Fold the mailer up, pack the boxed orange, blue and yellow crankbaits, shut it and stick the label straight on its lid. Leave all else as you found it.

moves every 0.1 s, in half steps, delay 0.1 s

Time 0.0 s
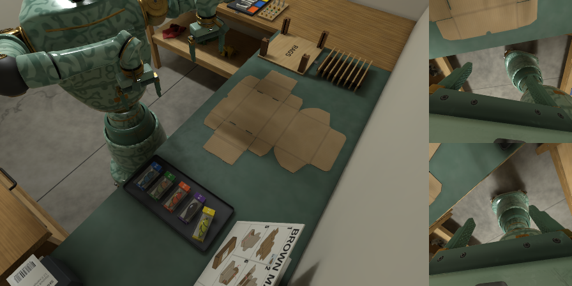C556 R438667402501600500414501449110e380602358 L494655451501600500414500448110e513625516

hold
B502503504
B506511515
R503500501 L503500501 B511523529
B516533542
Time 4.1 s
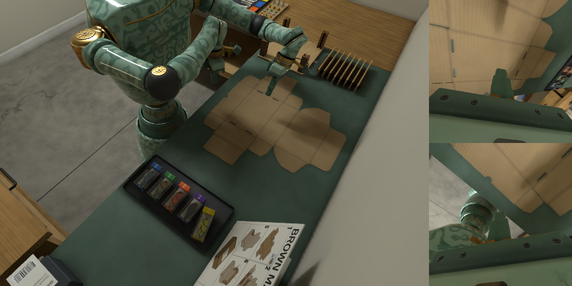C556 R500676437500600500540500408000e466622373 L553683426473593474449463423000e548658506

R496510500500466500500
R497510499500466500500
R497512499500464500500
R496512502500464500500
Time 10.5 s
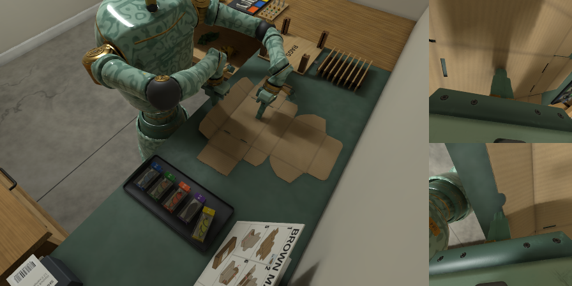C556 R503697427502600498582497442000e465623367 L546706416474592472448462424000e556662503

R551474454511502486500
R554486448520500490500
R556496447523498497500
R552512453515500499500
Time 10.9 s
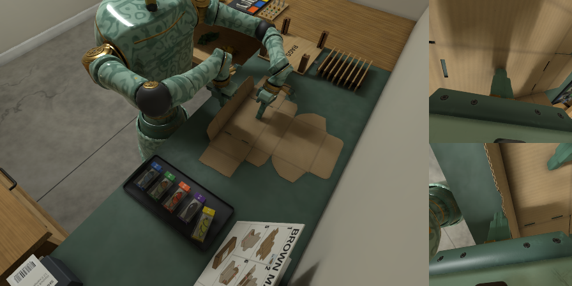C556 R513692418510599509581497442000e459628359 L546706416474592472448462424000e556662504

R549524459
R540534468
R530536476500500500500
R517526485500500500500
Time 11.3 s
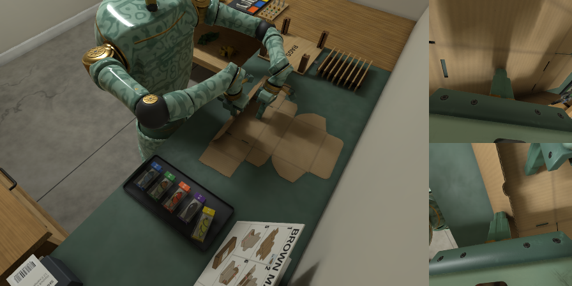C556 R522696411510599514581500442000e460635359 L546706416473592472448462424000e556662503

hold
hold
hold
hold
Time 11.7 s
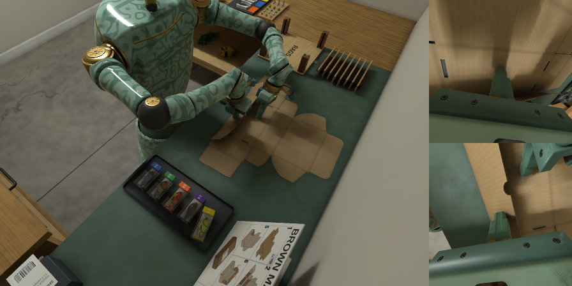C556 R523698410510598514581500442000e460635359 L546706416474592472448462424000e556662503

hold
R504510494
hold
hold
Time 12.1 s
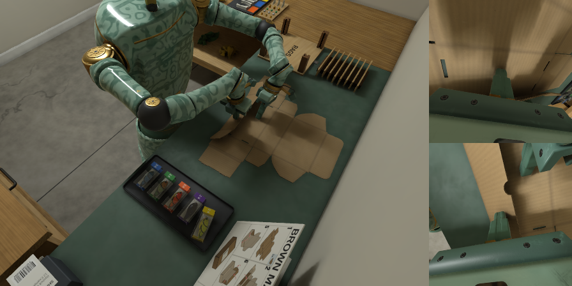C556 R523698410510598514581500442000e460636359 L546706416474592472448462424000e556662503

hold
hold
R460508478496512505500
R419508460493524508500
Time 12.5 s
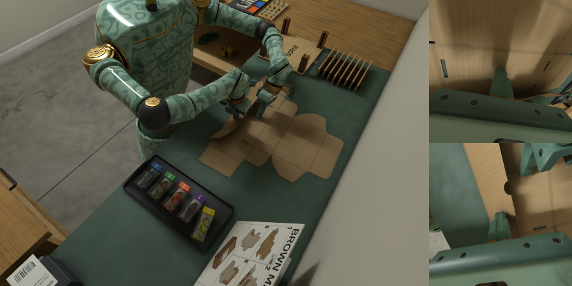C556 R522698410510598514581500441000e458634357 L546706416474592471448461424000e556662503

R402510458491530505500
R410506469489532501500
R424506469487534502500
R441504463487536500500
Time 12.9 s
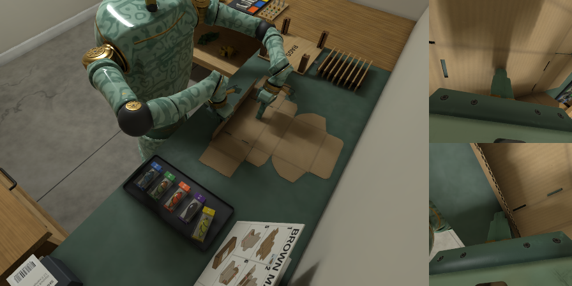C556 R503699402510599505566497425000e446629349 L546706416473592472448462424000e556662503

R460504453486536498500
R482502446487534497500
R518502448500532500500
R552500457513530504500
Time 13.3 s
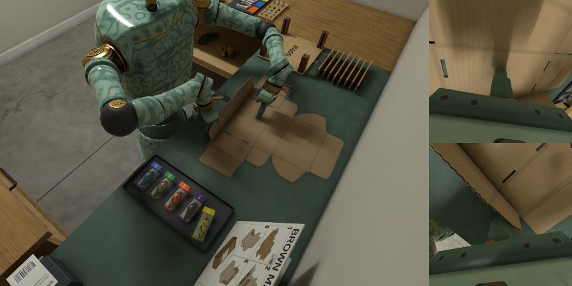C556 R496700392512599494544489411000e440626347 L546706416473592472448462424000e556662503

R570502475519528506500
R573502494520528503500
R566502516520530503500
R558502533518530504500
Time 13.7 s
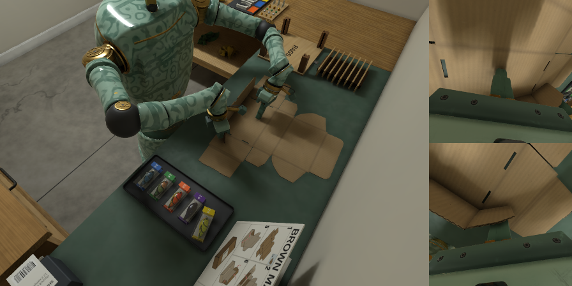C556 R510700388508600506524504403000e447629350 L546706416473592472448462424000e556662503

R546502555516530501500
R531502569514530497500
R510504571514530497500
R493504566513530498500
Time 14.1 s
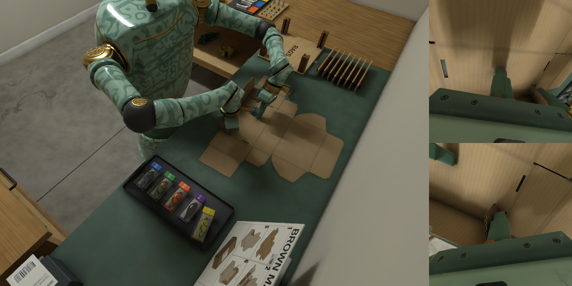C556 R519700400510598516501516401000e454630355 L546706416473592472448462424000e556662503

R482504557512530501500
R475502544512528501500
R483502524507518501500
R498502505503508501500
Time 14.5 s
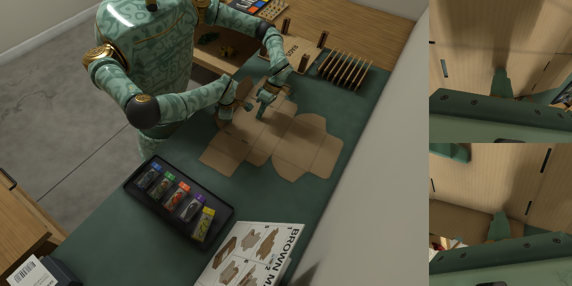C556 R515701411514597521480523405000e454629355 L546706416473592472448462424000e556662503

R528496476496510506500
R554488448492518511500
R559486427490522512500
R552488417488524513500
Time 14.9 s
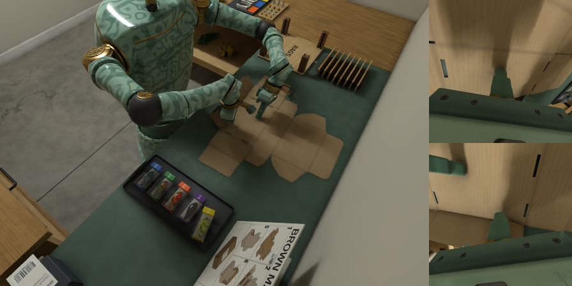C556 R522699404511598516469519407000e458627358 L546706416473592472448462424000e556662503

R539492410488522511500
R530494406488518508500
R520500402490514507500
R511504402491510505500
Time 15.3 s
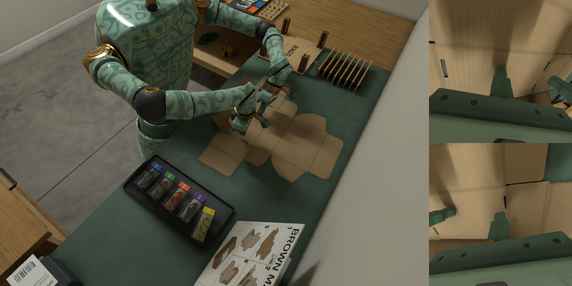C556 R530698385505600508454509412000e460627360 L546706416473592472448462424000e556662503

R508506402491510505500
R508508406491510505500
R507524418493508504500
R505540435495506503500e512526505
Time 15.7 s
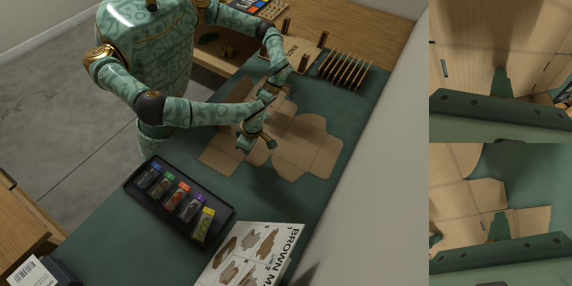C556 R531699364501600502447502415000e460632359 L546706416473592472448462424000e556662503

R503540462
R503530487
R502516499498500501500
hold
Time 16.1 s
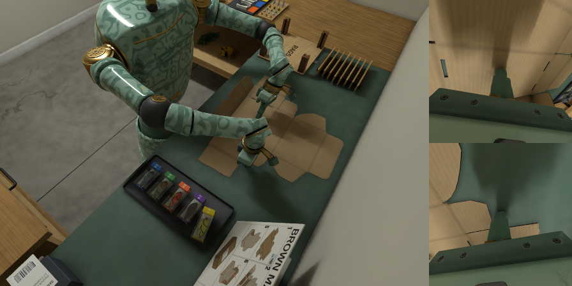C556 R532706357500600500446500416000e462635360 L546706416473592472448462424000e556662503

hold
R507506510
R514506520
R514504520
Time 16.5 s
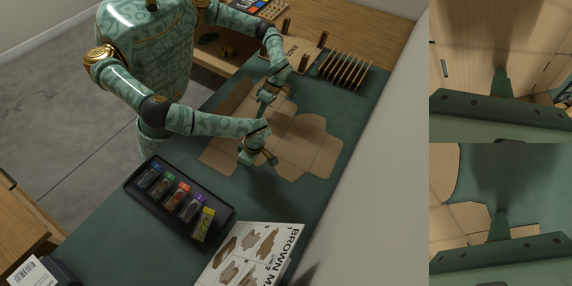C556 R532706358500600499446499416000e463635362 L546706416474592472448462424000e556662503

R510500511
R505488506
R505476506
R509462513
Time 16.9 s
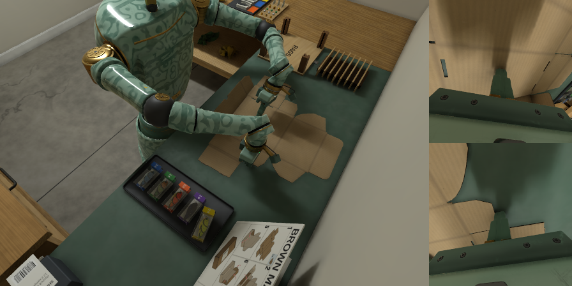C556 R533705360499600499446499416000e463634362 L546706416473592472448462424000e556662503

R514456518
R518456527501502497500
R521462528
R505488506502500499500
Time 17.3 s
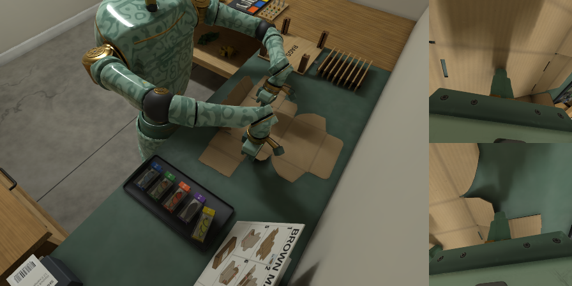C556 R535695363500600499445499416000e465629365 L546706416474592472448462424000e556662503

R486516478
R480548465
R484564472
R498552496
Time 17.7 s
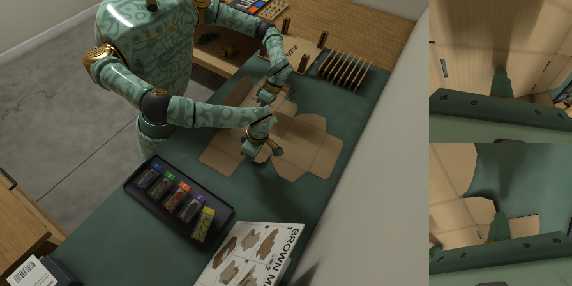C556 R533701359500600500445500416000e462634361 L546706416473592472448462424000e556662504

R510520515e510506511
R516486523504500498500e511490512
R516464523506500495500e502482504
R522458529512500492500e502480504
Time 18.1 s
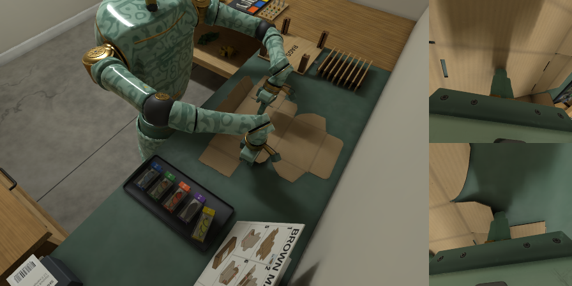C556 R534703361501600501445501416000e463633362 L546706416473592472448462424000e556662503

R526462538513500491500e505484506
R532470544512500492500
R534480548511500495500
R532486549
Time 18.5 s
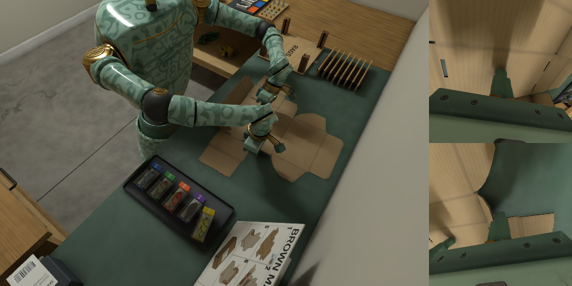C556 R540695369506599509446511417000e465631365 L546706416473592472448462424000e556662503

R533494551
R534508550
R532522544
R525534536
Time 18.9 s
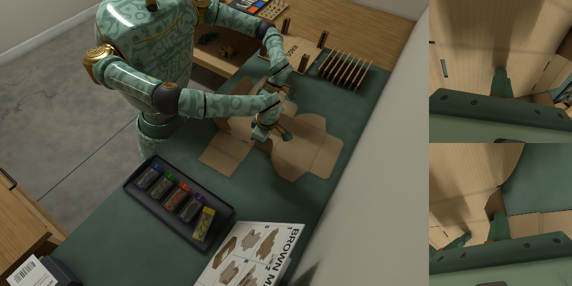C556 R546695380507599511446513417000e472633373 L546706416473592472448462424000e556662503

R519540528
R514540520498500501500
R509534513495500503500
R505522506
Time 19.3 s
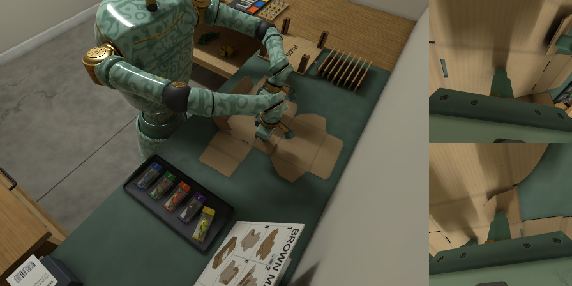C556 R550703385506599510446512417000e476639379 L546706416473592472448462424000e556662503

R498506505 L496518500
R473490523 L496504500
R445474546504500498500e458442440 L499490503
R434468565 L522480525512500492500
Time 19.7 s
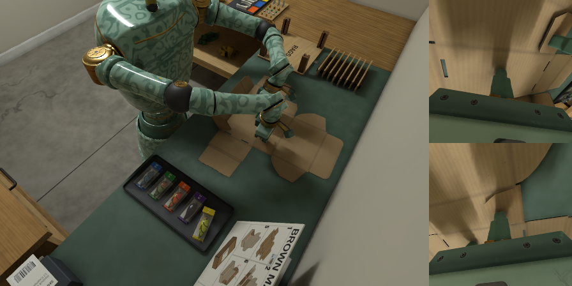C556 R547703389506599509446510417000e472633373 L546706416473592473448462423000e556661503

R443478583504500500500 L549474551522498482500
R460506584 L567474565525496478500
R471532571503500501500 L574480566522496477500
R483540542 L583488561518498482500
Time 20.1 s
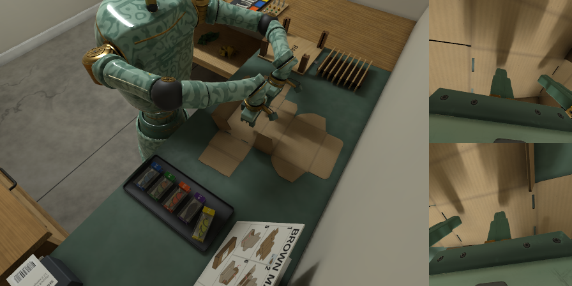C556 R537701405507599510446513417000e470628371 L557701427485598486446480418000e558652507

R492534515 L589496556513500486500
R498520501502500499500 L592502552512500487500
R498514501 L593508549510500488500
L583526543509500491500
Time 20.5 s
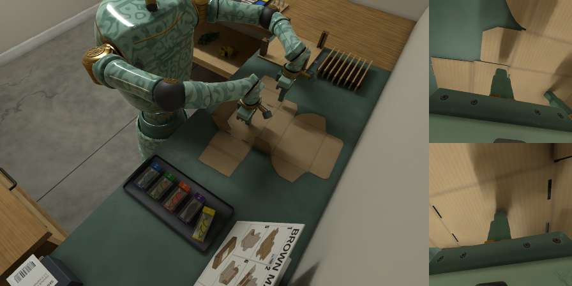C556 R536705409508599511446514417000e470629371 L576700439496600496445494417000e558650511

L565542534505500493500
L537542519504500495500
L514532506
L502518499
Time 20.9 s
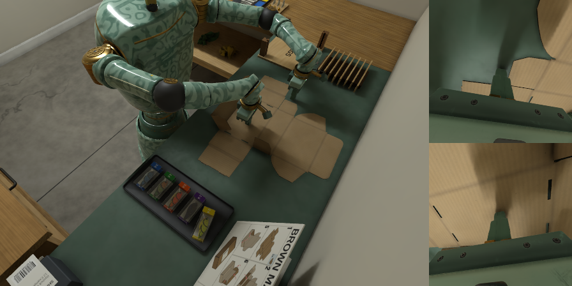C556 R536705409508599511446514417000e470629371 L588707445499600500445500417000e558653511

hold
hold
R500516500 L490512489500498500500
R500518500 L484510481498496501500
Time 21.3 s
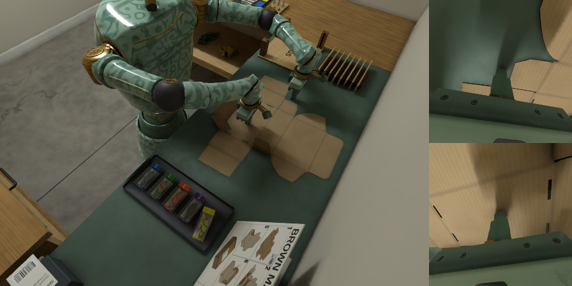C556 R536705409508599511446514417000e470630371 L588707445500600500445500416000e558653511

L480508479
L486502485
L492492488
L496478493
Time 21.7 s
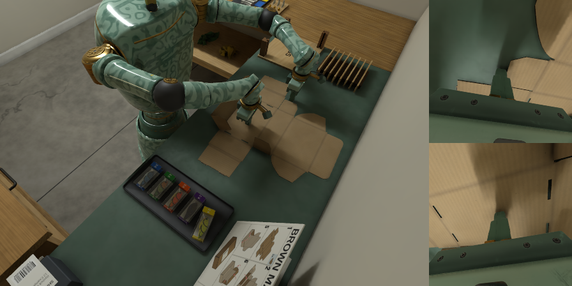C556 R536705409508599511446514417000e470630371 L585707443500600500446501416000e558652510

L494464488
L488456481
L484454472
L481462472
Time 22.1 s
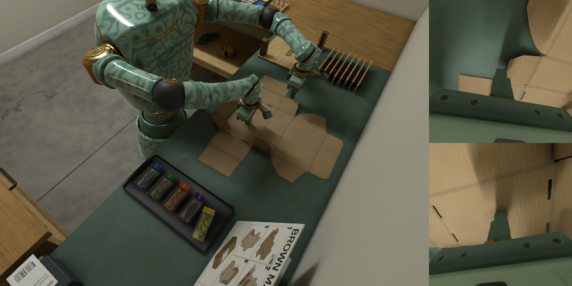C556 R536705409508599511446513417000e470629371 L584699441500600500447500416000e559648508

L496488493
L514518522
L522548534
L517564525500500500500
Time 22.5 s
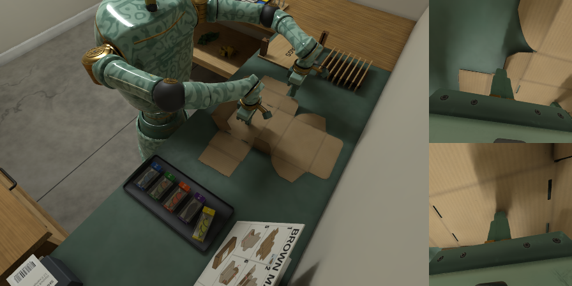C556 R536705409508599511446514417000e470630371 L585699442500600500446500416000e558649511

L504550503
L491522482
L485488476496500502500
L485464476494500505500
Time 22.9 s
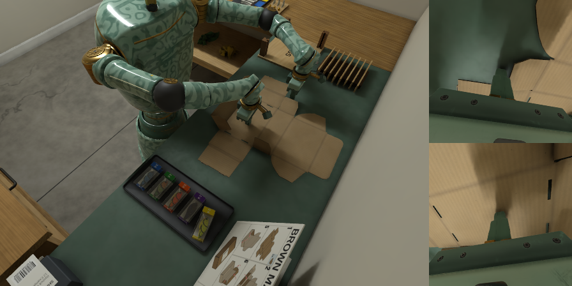C556 R536705409508599511446514417000e470630371 L585707442500600500446500416000e558652510

L482456469488500508500
L476462463487500509500
L473472456488500508500
L470478450490500507500
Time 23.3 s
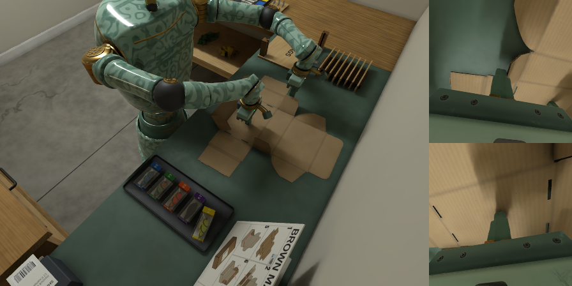C556 R536705409508599511446513417000e470630371 L581698436494600492447490416000e558649507

L469484448493500504500
L470492450
L471508452
L472522454
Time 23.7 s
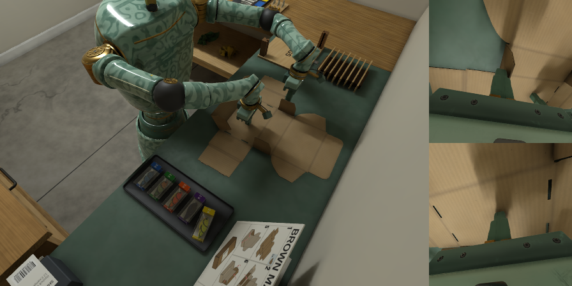C556 R536705409508599511446514417000e470630371 L574695425492599488447486416000e558649500

L476536463
L483542471
L489540479504500498500
L493534486505500497500
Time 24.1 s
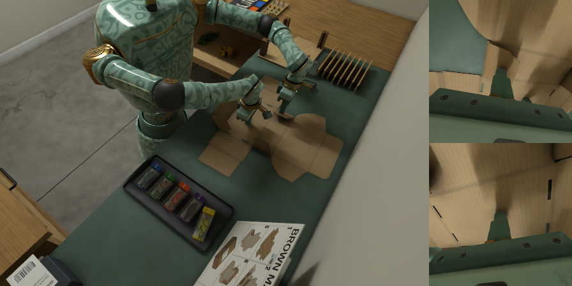C556 R536705409508599511446514417000e470630371 L570703418493599488447486416000e556653494

L496520493504500498500
L504508498
L526488498
L554468500
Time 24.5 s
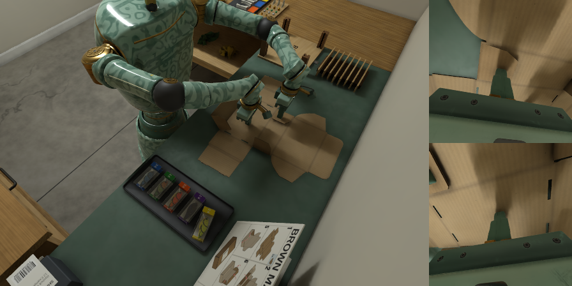C556 R536705409508599511446514417000e470630371 L569705417494599491447489416000e555652492

L573462498502500499500
L579472500500500496500
L566488502496500488500
L547500505492500484500
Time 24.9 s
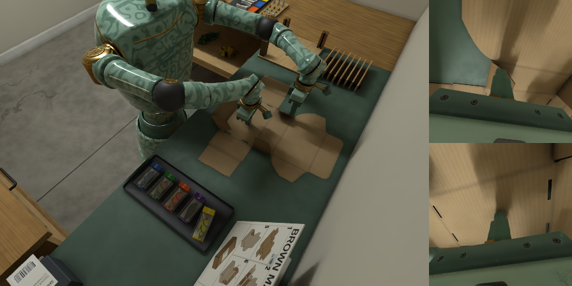C556 R536705409508599511446514417000e470630371 L584698417495599491447490416000e554648487

L527504504494500488500
hold
hold
L502502499
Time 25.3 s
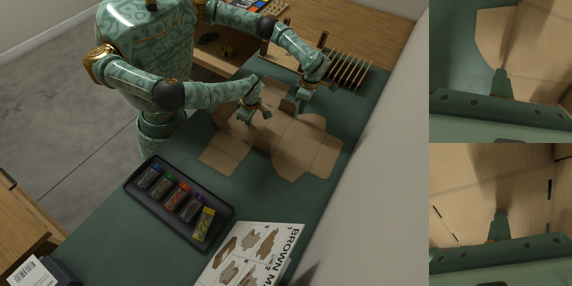C556 R536705409508599511446514417000e470630371 L589699418502599488446491416000e555649489

hold
hold
hold
L491498505
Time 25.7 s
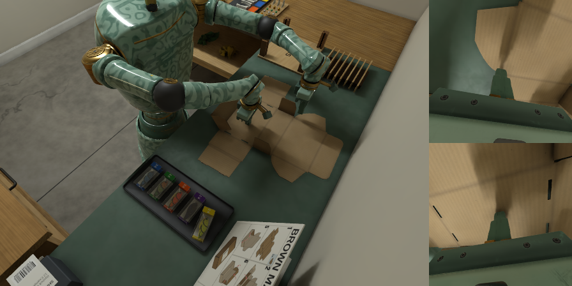C556 R536705409508599511446514417000e470630371 L589699418502599488446491416000e555649489

L481492512500502500500
L479480515497502495500
L477466516495502491500
L465460524493500490500
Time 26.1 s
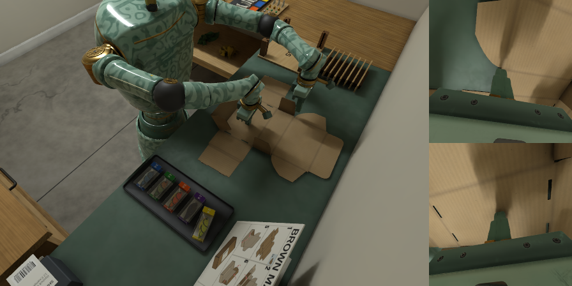C556 R536705409508599511446514417000e470629371 L585695420506599486445491417000e557648496

L456462532493500490500
L447470536497500495500
L442482536499500498500
L439496538499500498500e502502548
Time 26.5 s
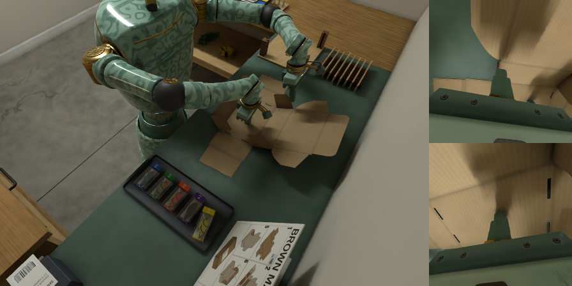C556 R535705409508599511446514417000e470630371 L576686426513597481444492417000e559644509

L440508540498500496500
L446520534499500498500
L456530529500500500500
L468530521500500500500
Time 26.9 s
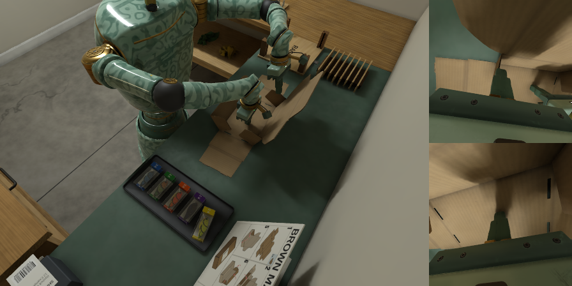C556 R535705409508599511446514417000e470630371 L564686434517596478444491418000e559645518

R503516496 L480530514
R501506497 L494524505
R501490497 L503516501
R492452493498500501500
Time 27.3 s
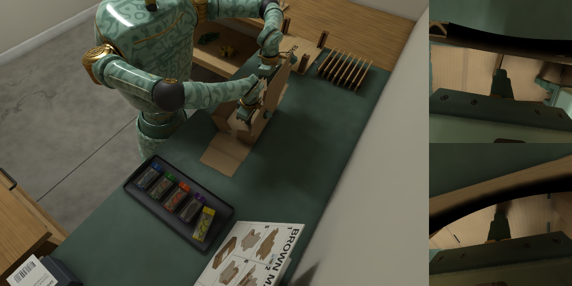C556 R535705409508599511446514417000e470629371 L559689436517596478443491418000e558646520

R480414488496500502500e478434493
R469402484494500501500
R460406480491500500500
R445428472483500493500
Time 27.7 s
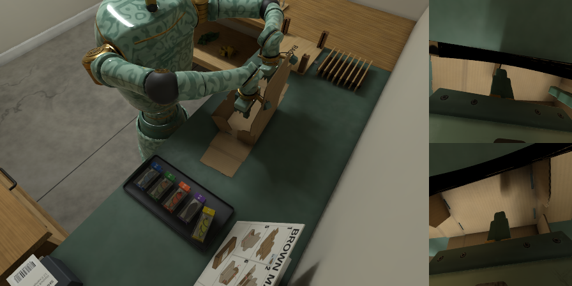C556 R530688406508599508446511417000e463614368 L559689436517596478443491418000e558646520

R431450466477502485500
R423470463472502481500
R428480465473502482500
R456490480484500490500
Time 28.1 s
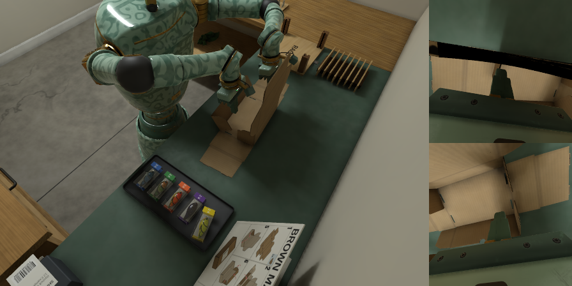C556 R516678399520598490446502416000e448600363 L559689436517596478444491418000e558646520

R485498492
R499502498498500501500
R502502499
hold
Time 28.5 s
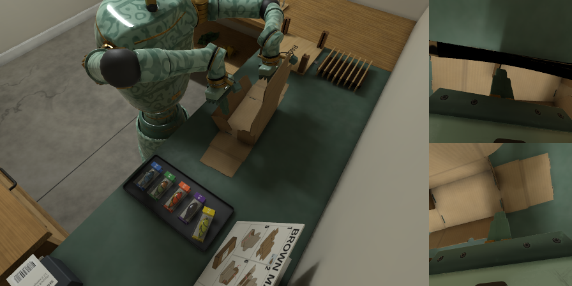C556 R512677398523596485446500416000e447599363 L559689436517596478444491418000e558646520

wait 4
R502502499
hold
R502500499
hold
R502500499500500500538
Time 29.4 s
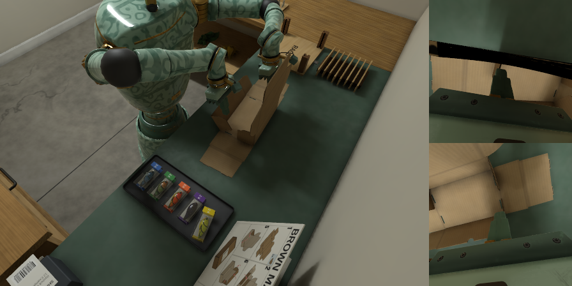C556 R512677398522596485446500416000e447599363 L559689436517596478444491418000e558646520

hold
hold
hold
R504524498501498502500
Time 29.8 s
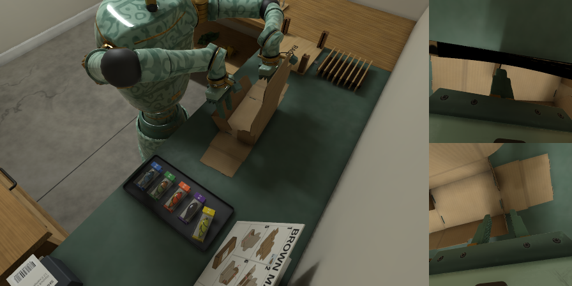C556 R512677398523596485446500416038e447599363 L559689436517596478444491418000e558646520

R506566495504494507500
R508598494504494507500
R504606495
R500584500
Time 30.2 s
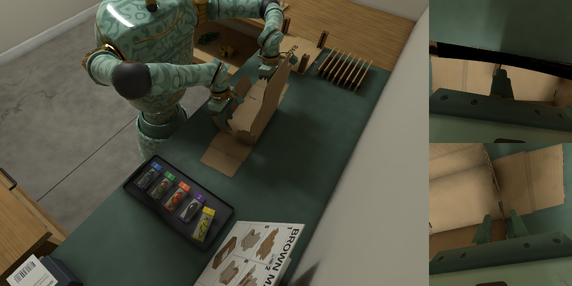C556 R513695396519597487448499414038e453610361 L559689436517596478444491418000e558646520

R499540503
R501508502502500499500
hold
hold
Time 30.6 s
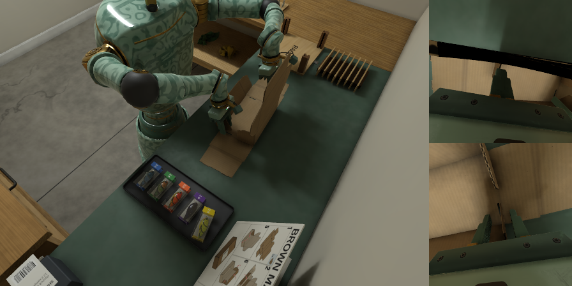C556 R513700397519597488448500414038e455613361 L559689436517596478444491418000e558646520

R502500499500500500462
hold
hold
hold
